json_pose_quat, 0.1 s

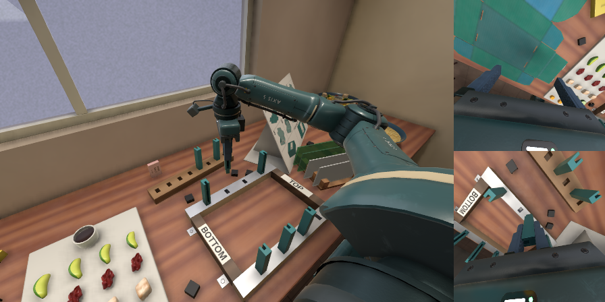R 450 -315 159, -1 -1 -100, 88 -47 0, 20. L 340 418 216, 0 0 -100, 30 -95 0, 110. Base. Camera 99 -52 489, 65 -48 -59, -60 -80 0
{"right": {"position": [0.450, -0.315, 0.159], "rotation": [0.002, 0.857, 0.516, -0.004], "gripper": 0.020}, "left": {"position": [0.340, 0.418, 0.216], "rotation": [0.000, -0.988, -0.153, 0.000], "gripper": 0.110}, "base": [0.000, 0.000, 0.000]}

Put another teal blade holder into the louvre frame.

{"right": {"position": [0.442, -0.308, 0.160], "rotation": [0.001, 0.810, 0.587, -0.005], "gripper": 0.000}}
